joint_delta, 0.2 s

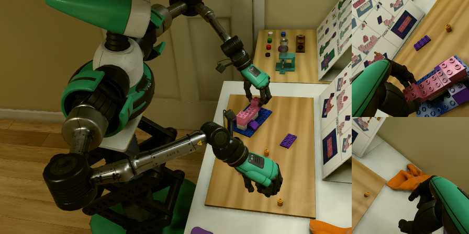R joints 139 78 -123 117 73 -60 43, 532 -313 942, 1 0 -100, 100 1 1, 26, tips 15 18 125, 15 75 126, 6 44 74, -10 41 66, -22 39 59. L joints 95 73 -96 129 56 -52 41, 470 178 831, 0 1 -100, -90 43 0, 26, tips 15 -25 124, 24 -66 125, 6 -66 125, -10 -42 56, -22 -42 51. Torso joints 184. Base. Camera 578 -957 1743, -27 72 -64, 96 24 -14

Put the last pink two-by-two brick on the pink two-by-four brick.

R501500501500501499500499t500500500i500500500m500500500r500500500l500500500 L500501500502501498500486t500494499i500503499m500503499r500499500l500500500 B500500500
